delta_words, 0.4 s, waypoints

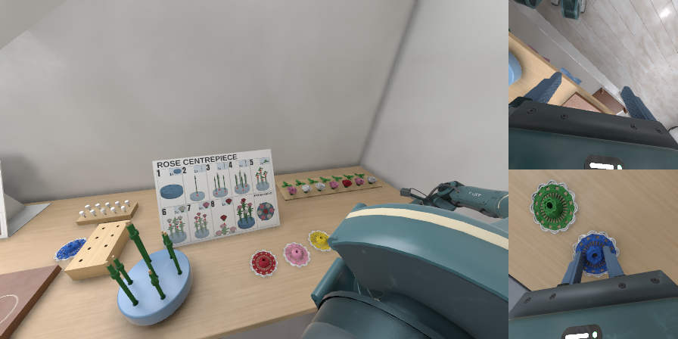R 533 505 433, -32 93 16, 46 0 89, 37. L -452 289 -89, 0 100 0, -73 0 -68, 110. Base. Head -43 30. Camera 523, 0 50 87, 100 0 0

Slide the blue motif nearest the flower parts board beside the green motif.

R right 2 up 3 tipaway 0 open 13 L right 1 up 1 away 1 tipaway 0 B500500500 E500500
